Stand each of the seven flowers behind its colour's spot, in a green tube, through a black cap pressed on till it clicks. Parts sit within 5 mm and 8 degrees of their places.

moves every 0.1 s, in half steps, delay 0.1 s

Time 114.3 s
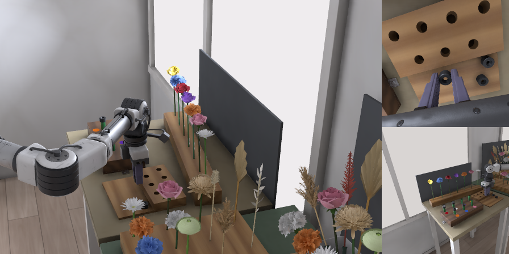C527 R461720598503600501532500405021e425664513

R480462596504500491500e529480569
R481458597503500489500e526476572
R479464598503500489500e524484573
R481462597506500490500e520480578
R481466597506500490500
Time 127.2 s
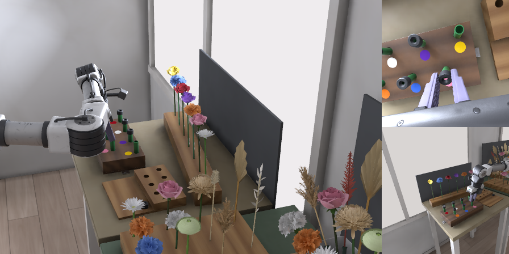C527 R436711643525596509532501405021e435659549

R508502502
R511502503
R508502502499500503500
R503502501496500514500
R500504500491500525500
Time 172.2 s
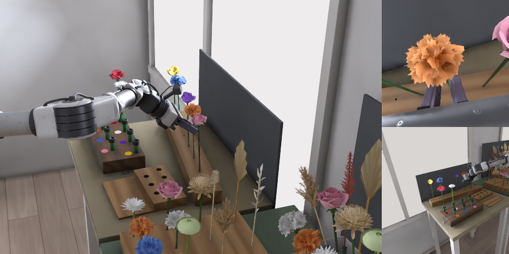C527 R505696631577561518524498403016e432642537

hold
hold
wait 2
R498478501
R498454501
R498434501e492462498
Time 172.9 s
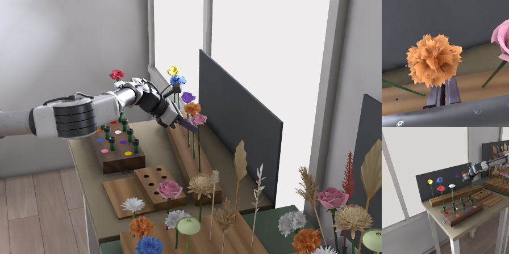C527 R504694631577561517524498403004e432642537

R496432502e491460500
R480438509e490460503
R460450518
R432460530
R414470538500498500500
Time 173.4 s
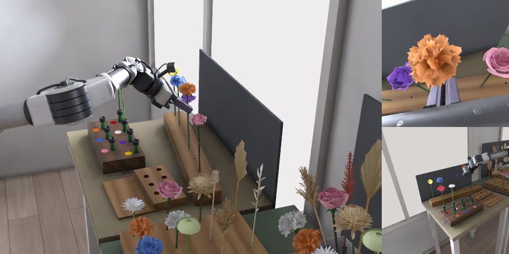C527 R499679634577561518524498403004e430633537

R404476546e504500520
R402476547500496500500e506504527
R402478550e502492538
R403478549498498501500e499482544
R403480551498496501500e506502552
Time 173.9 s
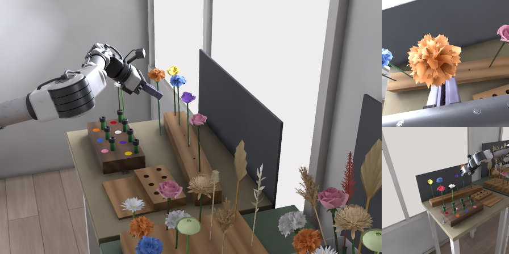C527 R474672645576561520526498404004e430630543

R405482552e509516554
R405484552501498502500e504508562
R405486555500498500500e496492568
R406488557500496500500e491488576
R407492560e488490582
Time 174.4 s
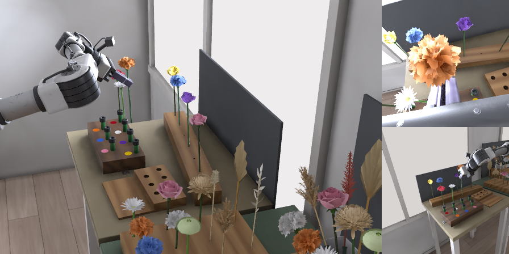C527 R449668659576562521529498404004e431630558

R413498566500498500500e483492589
R417504573500496500500e479498594
R427508575e475502591
R438514570e475506582
R458522553
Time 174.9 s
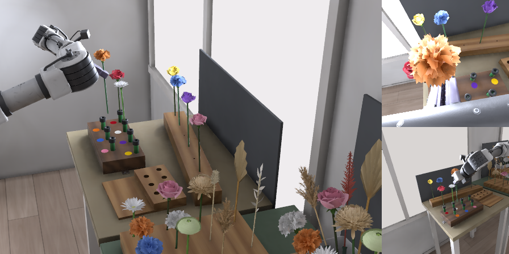C527 R428668677575562523531498405004e426629580

R474528532500498500500
R489520513
R497508504
hold
hold
R500510500
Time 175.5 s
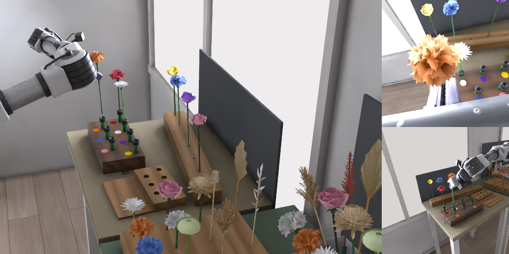C527 R423673683575562524532498405004e423631590

R502522499
R502528499
R502532499e503510501
R500542500e504514503
R502554499e505524504
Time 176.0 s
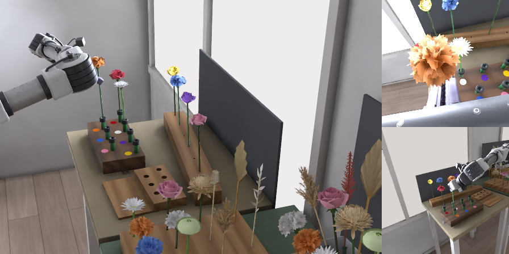C527 R424677683575562524532498405004e424634590

R502564499e506532506
R502566499e506534506
R500554500e505526504
R502540499e504522503
R502522499e501510502
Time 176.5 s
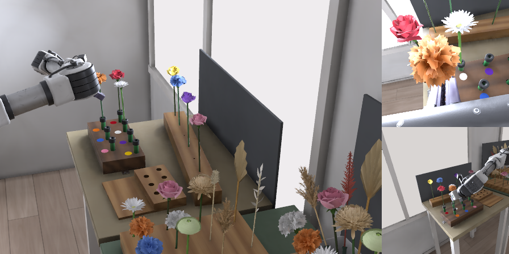C527 R424693683575562524532498405004e425641592

hold
hold
hold
R500502500500500500520
hold
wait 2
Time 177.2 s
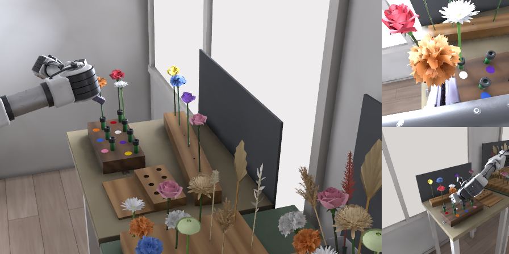C527 R424695682575562524532498405004e425642592

hold
hold
hold
hold
hold
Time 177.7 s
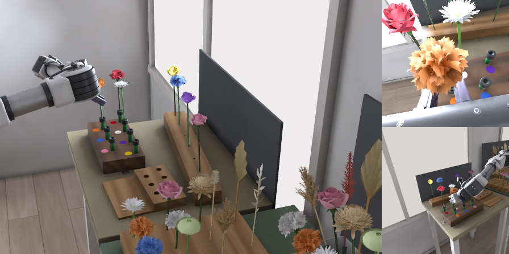C527 R424695682575562524532498405024e425642592

hold
hold
hold
hold
hold
hold
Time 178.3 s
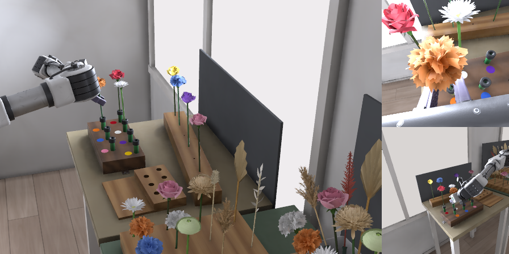C527 R424695682575562524532498405024e425642592

R481500490
R464500481
R473502467500498500500
R500506454500498500491e517496461
R532514439501496497500e524492436
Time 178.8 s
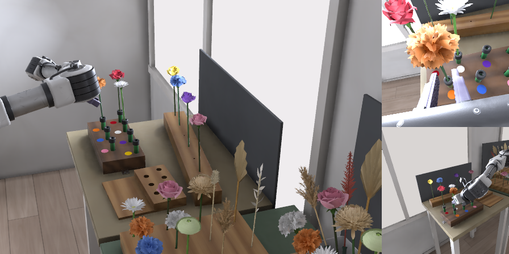C527 R419695679575562525533498405024e425643591

R555518433501496497500e528492418
R573516433501496497500e528494405
R583512439501496497500e522494403
R592506447e514492410
R598500458e509492417
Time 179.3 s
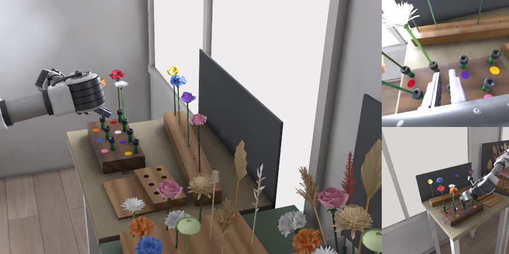C527 R434699663575560528536498407015e432641571

R600494466500502500500e505496431
R601490472e501492440
R603488475499502503500e500496450
R603488475499504503500e498496460
R603488475499504503500e499498464
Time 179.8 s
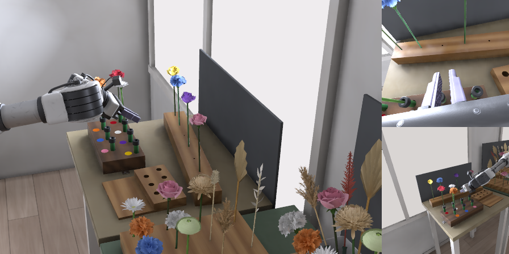C527 R459698654575560527535498406015e433639553

R601490476e498500471
R601490481499502503500e499502478
R594494485e501506493
R574498493500502500500e502508504
R551504502e502508508
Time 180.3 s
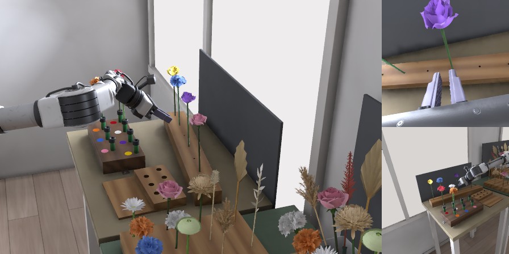C527 R485695648575562524533498405015e433639547

R525504504e502508508
R508502502
hold
hold
R517504506
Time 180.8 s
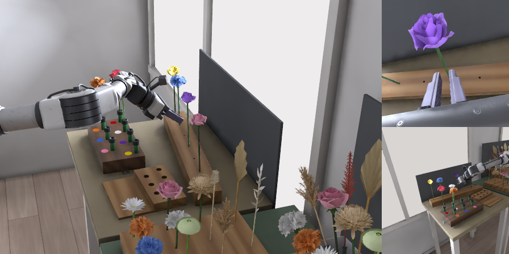C527 R492696649575562524532498405015e433641548

R535506510
R539506513
R534502511
R518500508
Re499494507
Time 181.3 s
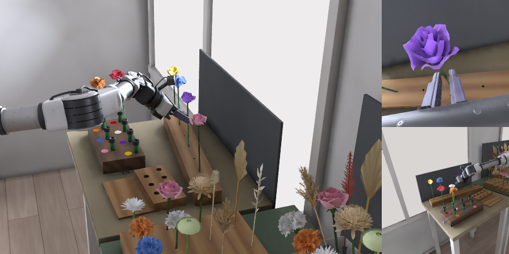C527 R499697651575562524532498405015e434643551

hold
R500498500500500500492
hold
hold
hold
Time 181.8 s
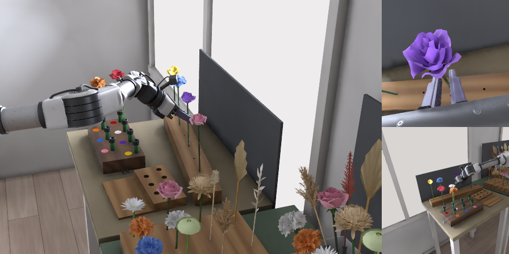C527 R500696651575562524532498405015e434643552

hold
hold
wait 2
R500478500
R498454501
R498434501
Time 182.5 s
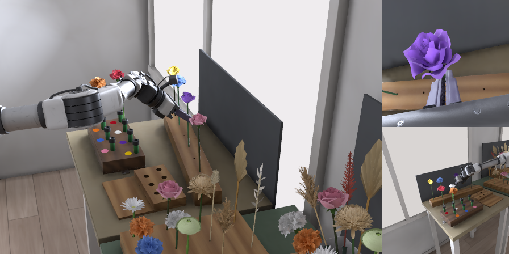C527 R500695651575562524532498405004e434642552

R496430500e492462498
R482436501e490458494
R460444506501498502500e490462494
R431458511503496501500e491468491
R408468512503496501500e491474489
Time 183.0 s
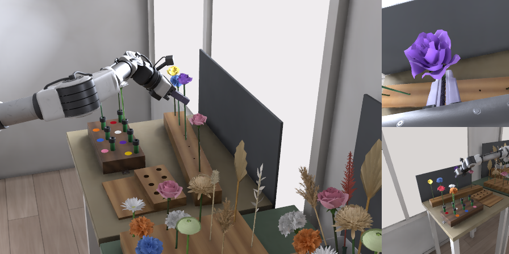C527 R496679652574562525533498405004e432633550

R394474515503494501500e499500487
R391474514503494501500e501506490
R391478514504494503500e498496501
R393480513503494501500e495482507
R400484514503496501500e498492513
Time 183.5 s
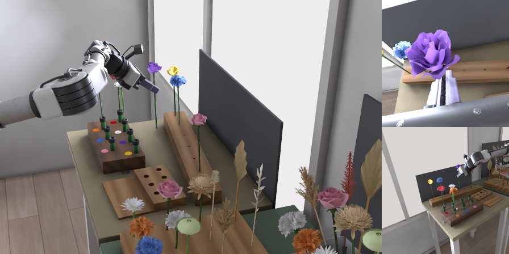C527 R470672655573562530537501407004e431630548

R413490512503496501500e507520517
R440506508e510530515
R466520505e508524514
R486518503e503508505
R494508501
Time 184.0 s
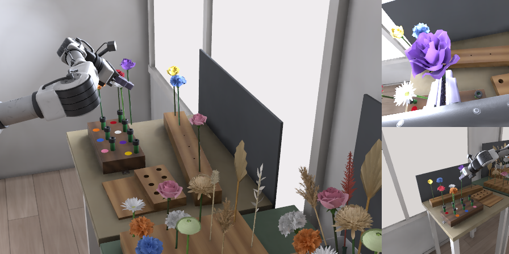C527 R451671658572561533540503408004e432633551

hold
hold
R502512499
R503524501500498500500
R503530501
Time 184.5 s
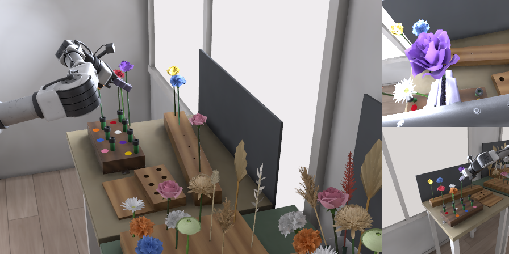C527 R451673658572561533540503408004e432634551

R502532499
R500542500e503514505
R499554503
R500562504
R501566502
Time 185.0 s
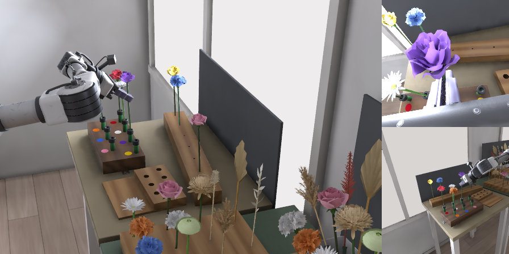C527 R451683658572561534541503409004e433638552

R501556502e506530506
R498542501e503516505
R498520501
R500508500
hold
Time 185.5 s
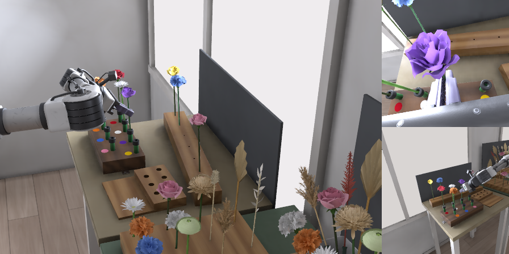C527 R451695658572561534540503409004e434645553

hold
hold
R500502500498500501520
hold
hold
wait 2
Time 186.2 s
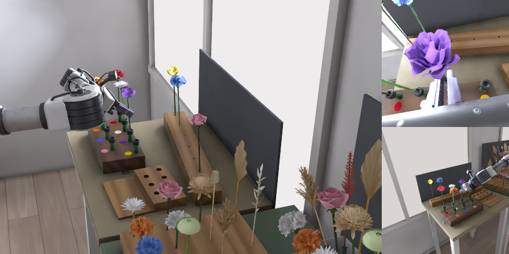C527 R451695658571562533541502409015e434645554

hold
hold
hold
hold
hold
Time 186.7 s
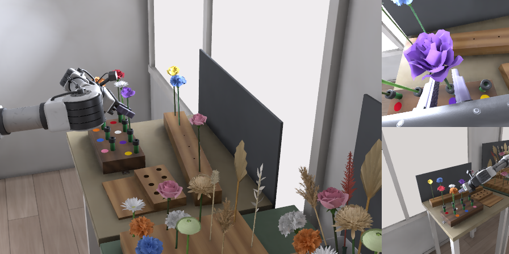C527 R451695658571562533541502409024e434645554

hold
hold
R480498488
R466498475502498499500
R479504461500490500500
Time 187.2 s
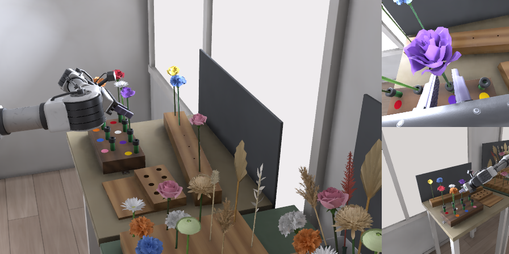C527 R449695657571562533541502409024e434645553

R507512455498482501492e494496423
R542518452498472501500e487498398
R563520456497464499500e480500390
R579520470497462499500e478500407
R586518487497460499500e480496435
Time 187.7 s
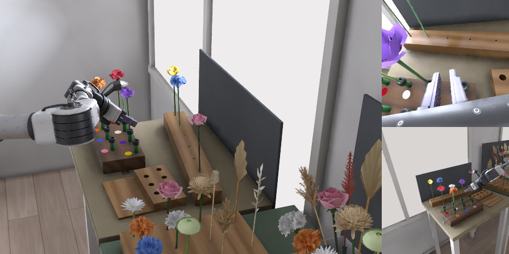C527 R456699646563562547560501420016e432644533

R591512512497460499500e489484472
R590506530497460499500e498468513
R584496557496462500500e508456555
R575486578496466500500e510454581
R558476596497470499500e514472600
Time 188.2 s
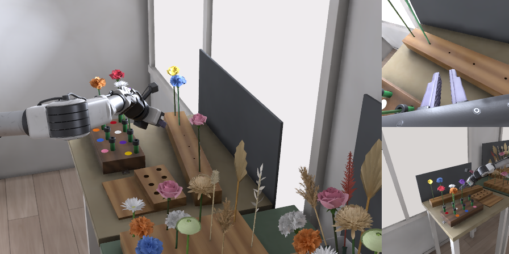C527 R479700653544564563583498445016e430639530

R540474606499474498500e516506599
R522478611499478498500e515532594
R510484609499482498500e512542592
R505494588499488498500e507536579
R503502564e501530556
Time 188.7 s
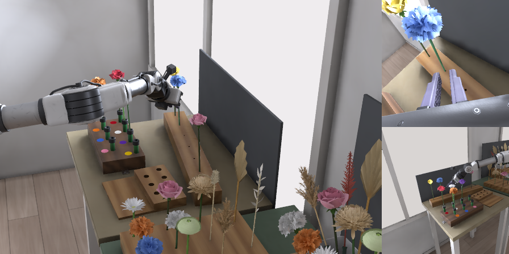C527 R487695679531564570593497462016e433641554

R504504532e499512532
hold
hold
R498500501
R500502504
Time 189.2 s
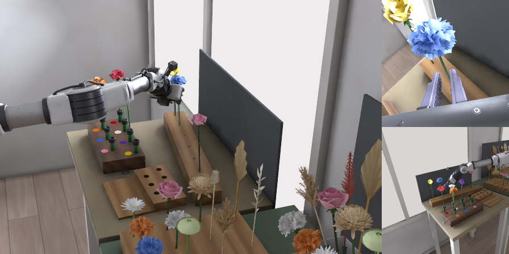C527 R488695685530564570593496463016e434644562

R505506518501500502500
R510508531
R514506538501498502500
R514504533
R509500520
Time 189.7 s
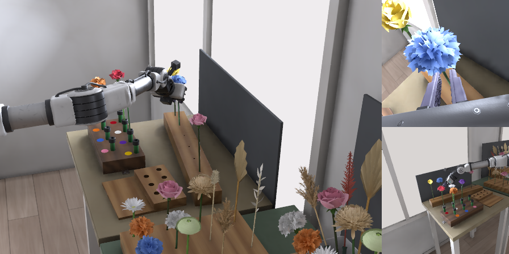C527 R490697691529564571593498464016e433648568

hold
hold
R500500500500500500490
hold
hold
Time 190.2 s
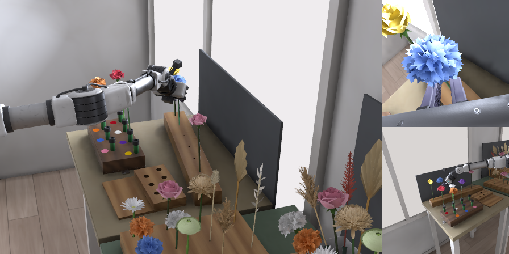C527 R490697693529564571593498464016e433650571

hold
hold
hold
R499478498
R497456499e497470499
R498436501
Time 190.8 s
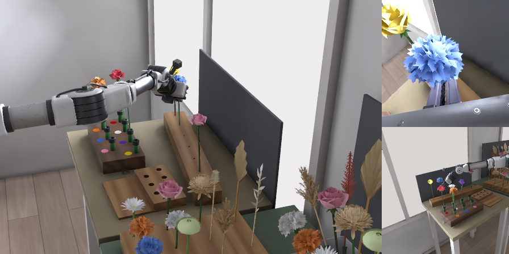C527 R490696693529564571593498464004e433649571

R497434499
R488434491
R472436479
R449442466500498500500e495442446
R430450456500496500500e491436430
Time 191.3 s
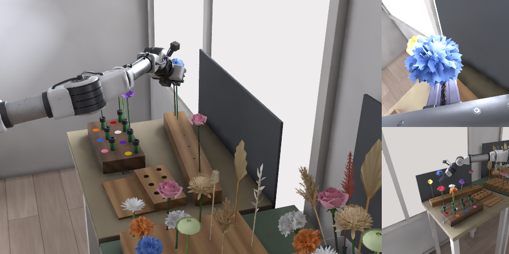C527 R488679691529564571593498464004e432640568

R417460450500496500500
R413468450500496500500e492468422
R409472452500496500500e496494427
R408478453e500512429
R404486455e497508440
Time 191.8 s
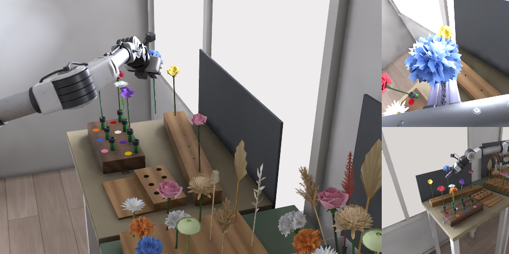C527 R467669679527564572594497467004e430628549

R402494458e497512449
R400504464500502500500e498516460
R401508470e497506470
R408510473500504500500e494492481
R418512479e492486490
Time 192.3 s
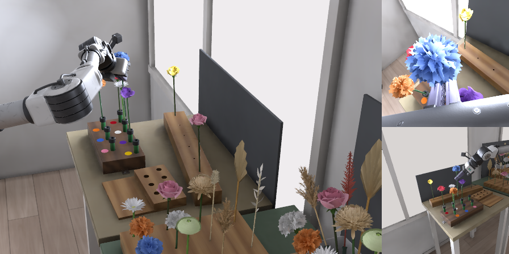C527 R442668669528564572594496466004e429631537

R442520486500502500500
R467526493
R485520497
hold
hold
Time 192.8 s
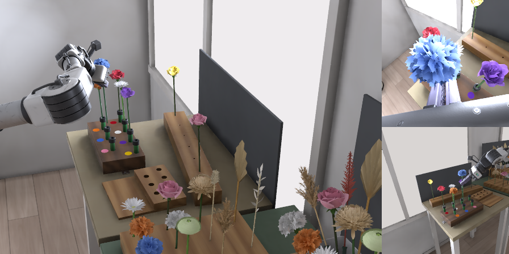C527 R429672665530563571593496464004e429630535

hold
R503512501498502501500
R503524501
R503530501
R502532499
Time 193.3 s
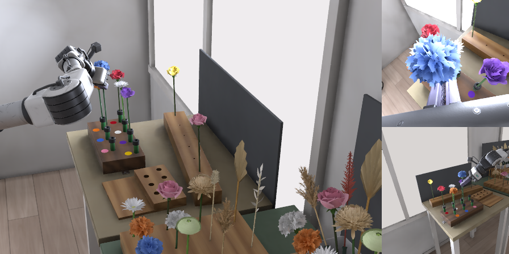C527 R429675665530564571593496463004e429631536

R502542499e507522501
R502554499e508528502
R502564499e510536501
R502566499e511546503
R500556500e509540504
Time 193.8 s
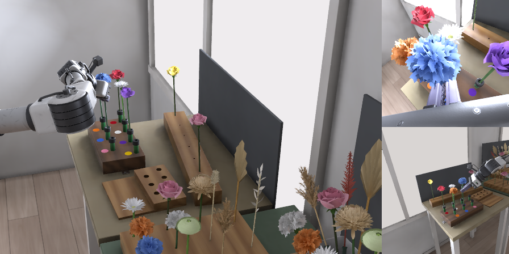C527 R430687665530564570593496463004e431638536

R500540500e506532503
R500522500e503514501
hold
hold
hold
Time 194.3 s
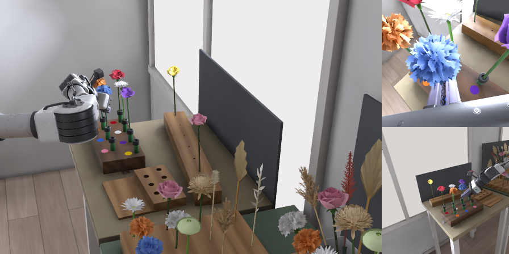C527 R430695665530564571593496463004e433645537

R502502499500500500520
hold
hold
hold
hold
hold
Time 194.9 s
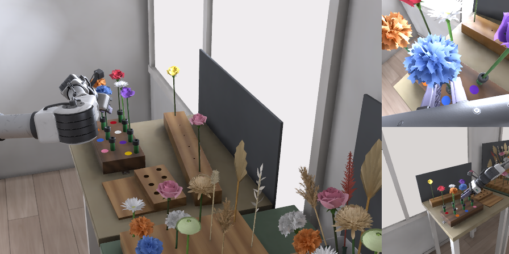C527 R430696665530564571593496463023e433645537

hold
hold
hold
R497498495504500500500
R497498490507500501500
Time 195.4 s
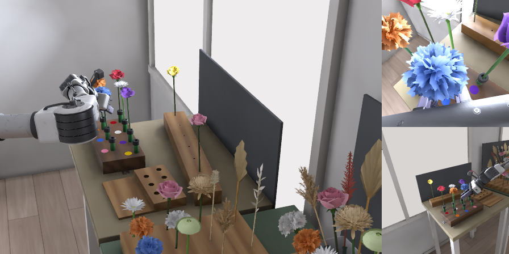C527 R430696665530564571593496463024e433645537

R496498489509500500500
R498498492506500499500
R500500496504500500500
hold
R500500500
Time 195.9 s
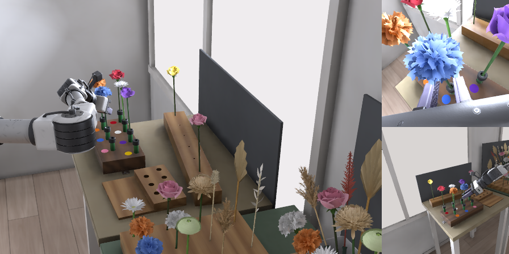C527 R430695663531560574593498463024e432649533

R500500500500500500483
hold
R500500500
hold
hold
hold
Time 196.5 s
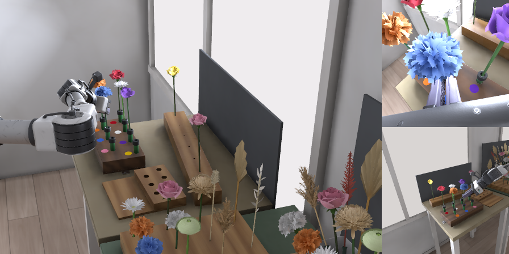C527 R430695663531560574593498463005e432649532

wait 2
R502498499499500503500
R502496499
R501496497499500503500
R500498500
R502500504498500501500
